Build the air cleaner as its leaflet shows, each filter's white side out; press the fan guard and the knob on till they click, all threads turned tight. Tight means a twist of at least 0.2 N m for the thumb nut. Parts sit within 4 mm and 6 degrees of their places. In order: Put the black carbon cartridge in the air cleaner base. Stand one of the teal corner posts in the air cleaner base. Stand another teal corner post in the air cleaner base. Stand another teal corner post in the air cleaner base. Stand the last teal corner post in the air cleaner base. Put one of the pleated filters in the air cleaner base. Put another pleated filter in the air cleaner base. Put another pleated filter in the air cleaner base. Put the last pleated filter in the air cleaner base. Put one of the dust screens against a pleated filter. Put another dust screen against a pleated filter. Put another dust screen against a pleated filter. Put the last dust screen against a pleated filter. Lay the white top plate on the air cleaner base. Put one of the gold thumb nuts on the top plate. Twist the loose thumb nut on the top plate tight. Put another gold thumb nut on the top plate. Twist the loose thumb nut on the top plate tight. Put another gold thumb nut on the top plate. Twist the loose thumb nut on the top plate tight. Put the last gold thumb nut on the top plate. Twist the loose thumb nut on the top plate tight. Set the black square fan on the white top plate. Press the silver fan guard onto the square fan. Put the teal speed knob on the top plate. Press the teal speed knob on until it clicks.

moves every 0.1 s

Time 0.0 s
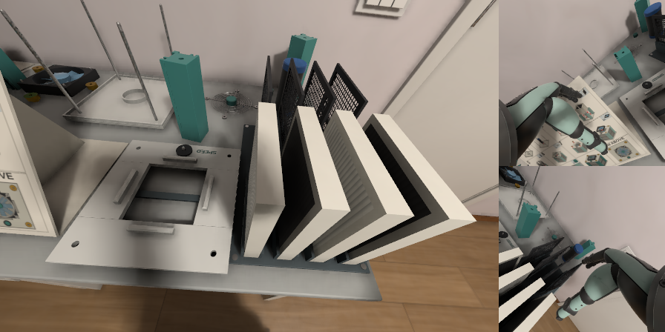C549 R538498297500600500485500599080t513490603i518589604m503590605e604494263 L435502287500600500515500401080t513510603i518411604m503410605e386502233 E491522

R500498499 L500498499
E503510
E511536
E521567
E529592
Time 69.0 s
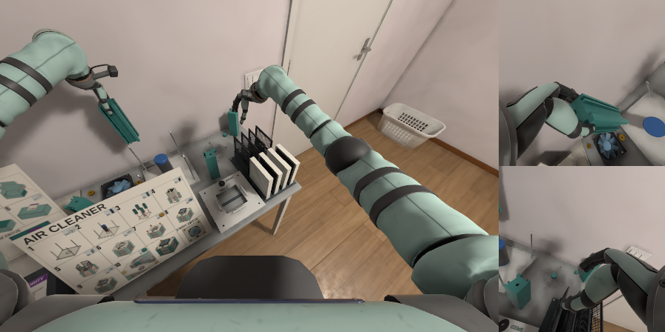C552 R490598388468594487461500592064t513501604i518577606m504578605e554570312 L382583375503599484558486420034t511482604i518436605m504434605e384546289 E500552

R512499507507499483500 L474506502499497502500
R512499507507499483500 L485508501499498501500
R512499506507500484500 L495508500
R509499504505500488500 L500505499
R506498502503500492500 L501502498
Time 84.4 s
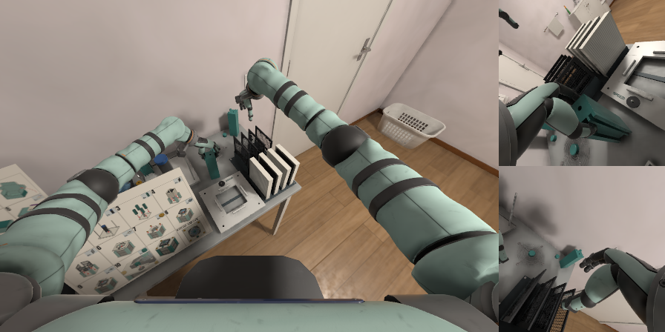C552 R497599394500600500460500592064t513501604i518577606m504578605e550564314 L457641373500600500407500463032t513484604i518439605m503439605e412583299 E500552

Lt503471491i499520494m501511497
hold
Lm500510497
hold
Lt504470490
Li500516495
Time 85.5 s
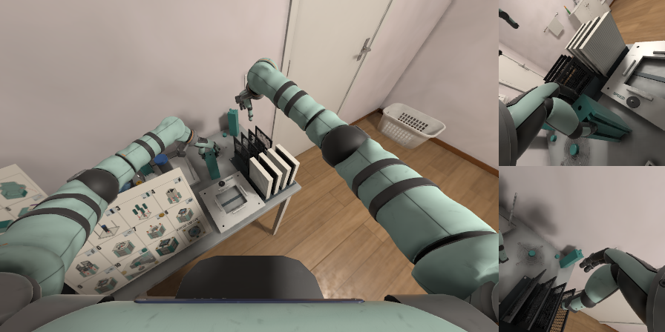C552 R497599394500600500460500592064t513501604i518577606m504578605e550564314 L457641373500600500407500463032t514483604i517439605m503439605e412583299 E500552

hold
hold
hold
L501492499
L501483499
L501470499e491486504
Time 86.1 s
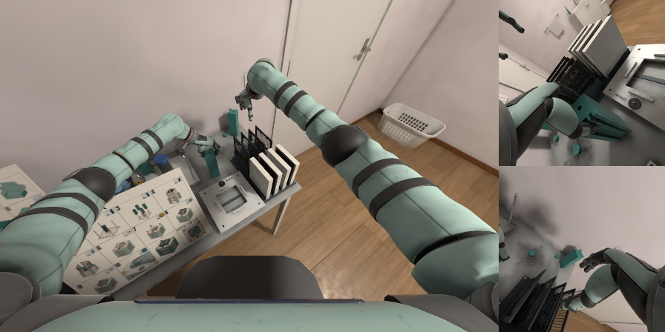C552 R497599394500600500460500592064t513501604i518577606m504578605e550564314 L458638373500600500407500463032t513483604i517439605m503438605e411582299 E500552

L500459498e487480504
L500451498e487477505
L501445499
L501444499
L500444498500500500500
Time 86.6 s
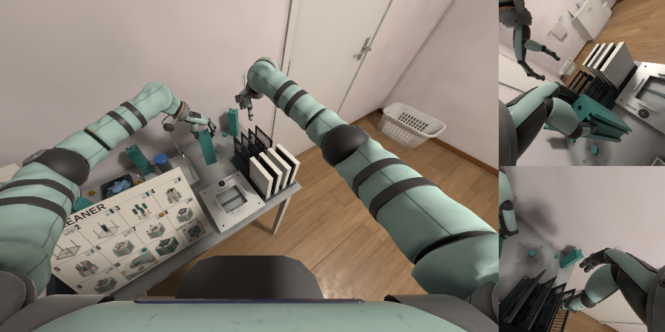C552 R497598394500600500460500592064t513501604i518577606m504578605e551564314 L457609373500600500407500462032t513483604i517439605m503438605e403569301 E500552

L495448497500499500500
L488453495500497500500
L476461491500494500500
L465469488499492500500
L460478486499491499500
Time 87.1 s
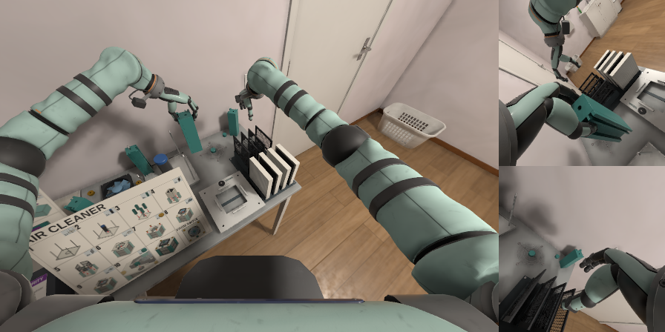C552 R497598394500600500460500592064t513501604i518577606m504578605e550564314 L445588369500600501412500453032t513483604i517439605m503438605e393557297 E500552

L461485486499491499500
L470493489500493500500
L480501493500495501500
L491504496
L499503498499499500500
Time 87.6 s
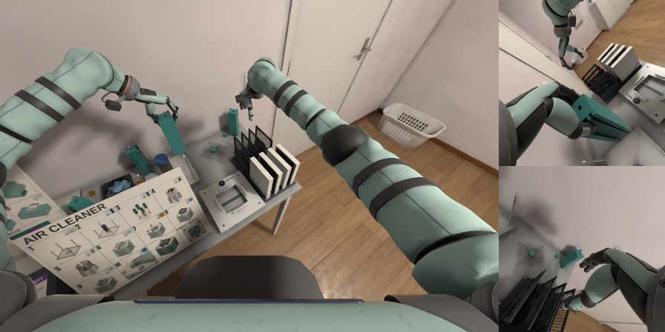C552 R497598394500600500460500592064t513501604i518577606m504578605e551564314 L433587366500600500417500445032t513483604i517439605m503438605e384555289 E500552

L501501499
hold
hold
hold
hold
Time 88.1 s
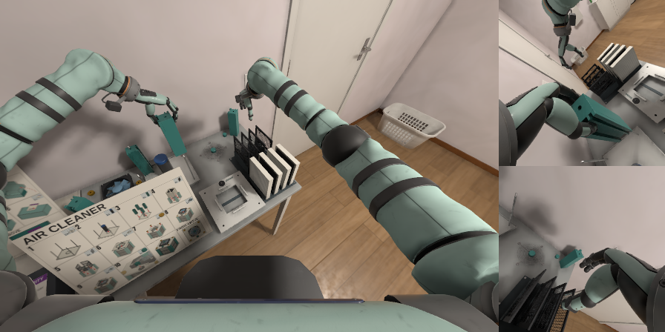C552 R497598394500600500460500592064t513501604i518577606m504578605e551564314 L432588366500600500417500444032t513483604i517439605m503438605e384555288 E500552

hold
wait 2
L502500499
L502503499
L501506498
L501508498
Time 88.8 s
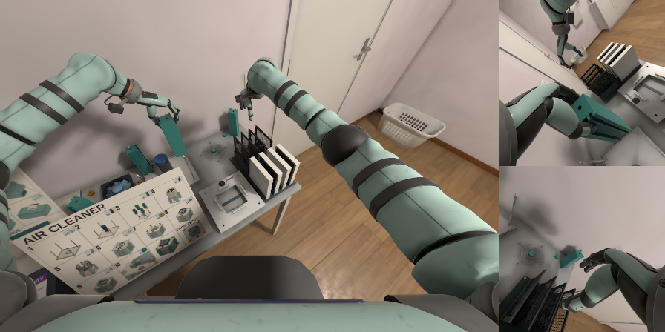C552 R497598394500600500460500592064t513501604i518577606m504578605e551564314 L433590366500600500417500445032t513483604i517439605m503438605e384556288 E500552

L501507499
L501506499
L501505499
L501504499
L502502499
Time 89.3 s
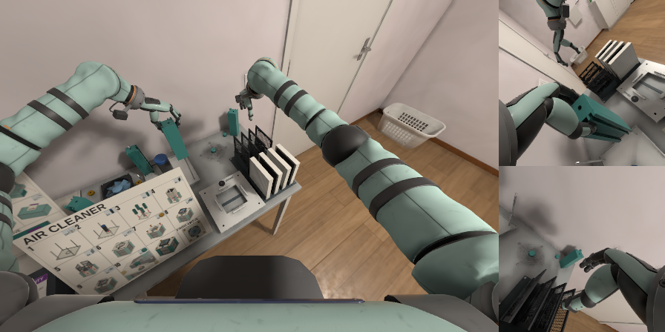C552 R497598394500600500460500592064t513501604i518577606m504578605e551564314 L432594366500600500417500445032t513483604i517439605m503438605e384558288 E500552

L502501498
hold
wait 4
L501498499
hold
hold
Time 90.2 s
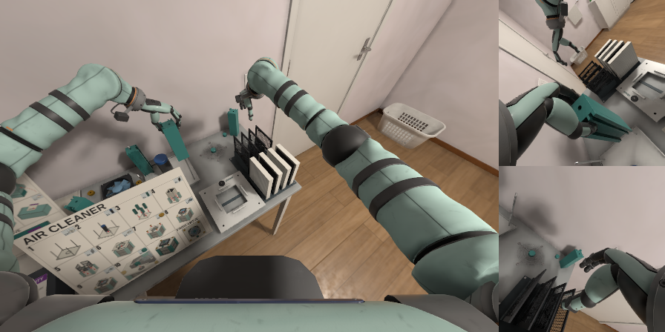C552 R497598394500600500460500592064t513501604i518577606m504578605e551564314 L433595366500600500417500445032t513483604i517439605m503438605e384559288 E500552

L501500499
L501502499
L501505498500501500500
L501509498
L501513499501501500500
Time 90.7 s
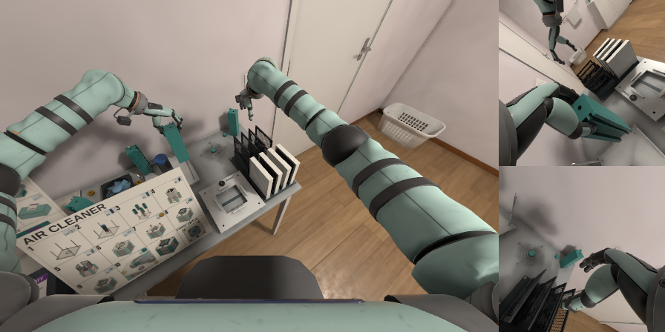C552 R497598394500600500460500592064t513501604i518577606m504578605e551564314 L433599366500600500416500445032t513483604i517439605m503438605e384561288 E500552

L501515499
L501518499
L501523498500500501500
L501527498
L501530499
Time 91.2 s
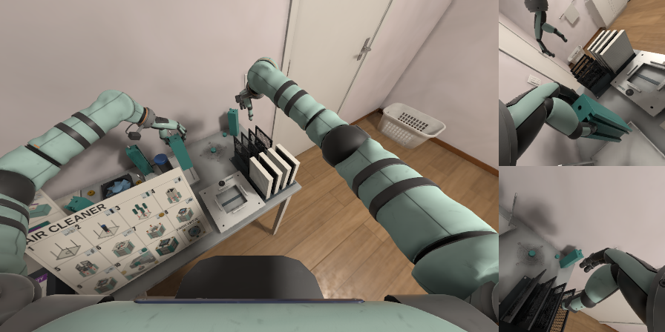C552 R497598394500600500460500592064t513501604i518577606m504578605e551564314 L432613366500600500416500446032t513483604i517439605m503438605e386567287 E500552

L501531499500500501500
L500531498
L501531498501500501500
L501531499
L501528498e509512502
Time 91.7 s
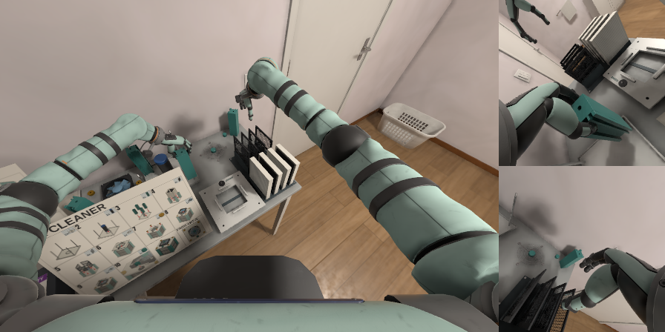C552 R497598394500600500460500592064t513501604i518577606m504578605e551564314 L432631366499600500416499446032t513483604i517439605m503438605e389577286 E500552

L501523498500500501500
L501515499
L502509499500500499500
L502503499
L502500498500500499500
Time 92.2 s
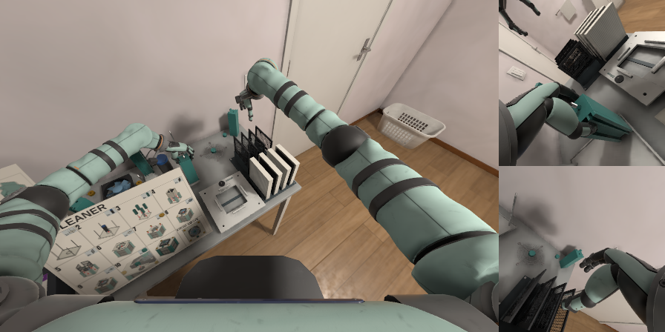C552 R497599394500600500460500592064t513501604i518577606m504578605e551564314 L432638366499600500416500446032t513483604i517439605m503438605e392581287 E500552

L502498498
hold
hold
hold
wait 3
Lt502485497i500509498m500505499
